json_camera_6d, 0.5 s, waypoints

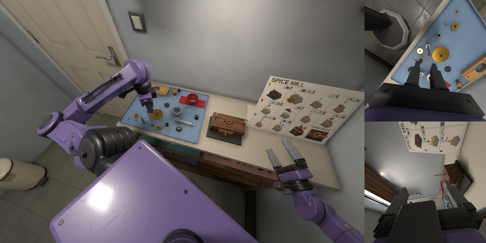R 395 109 502, -14 -84 53, 0 53 85, 94. L -158 -68 612, 1 53 85, -22 -83 52, 27. Base. Head 40 58. Camera 662, 0 -53 -85
{"right": {"position": [0.395, 0.109, 0.502], "rotation": [0.990, -0.119, 0.079, -0.003, 0.532, 0.847], "gripper": 0.094}, "left": {"position": [-0.158, -0.068, 0.612], "rotation": [-0.975, 0.195, -0.108, -0.223, -0.826, 0.518], "gripper": 0.027}, "base": [0.000, 0.000, 0.000], "head": [0.696, 1.011]}

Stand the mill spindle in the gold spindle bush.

{"right": {"position": [0.395, 0.109, 0.502], "rotation": [0.990, -0.118, 0.079, -0.004, 0.532, 0.847], "gripper": 0.094}, "left": {"position": [-0.184, -0.069, 0.614], "rotation": [-0.975, 0.187, -0.124, -0.224, -0.827, 0.516], "gripper": 0.027}, "base": [0.000, 0.000, 0.001], "head": [0.696, 1.011]}
